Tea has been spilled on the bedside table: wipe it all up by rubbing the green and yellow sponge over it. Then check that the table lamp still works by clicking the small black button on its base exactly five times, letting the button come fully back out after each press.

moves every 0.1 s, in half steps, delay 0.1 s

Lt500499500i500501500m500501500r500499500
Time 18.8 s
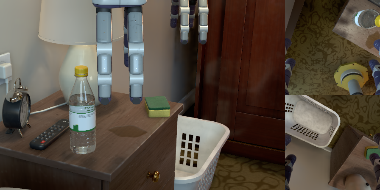C520 R538584643500600500508500400202t529383735i529616735m471616735r471384735e609519735 L488575489500600500492500600201t529617735i529383735m471383735r471617735e580511419

L506502506500496500500t500488500i500512500m500512500r500488500
L515508517500488500500r500488500
L528514533500476500500t500490500i500511500m500511500r500489500
L540520548500466500500t500494500i500511500m500511500r500489500
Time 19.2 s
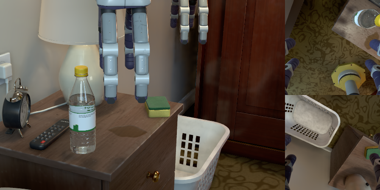C520 R538584643500600500508500400202t529383735i529616735m471616735r471384735e609519736 L491577492500600500482500598182t529604735i529396735m471396735r471604735e581511418

L549526564500458500500t500495500i500511500m500511500r500489500e500492504
L556530581502450498500t500495500i500511500m500511500r500489500e498484510
L556534593502448498500t500493500i500511500m500511500r500489500e489482519
L551536599502450498500t500492500i500511500m500511500r500489500e481480529
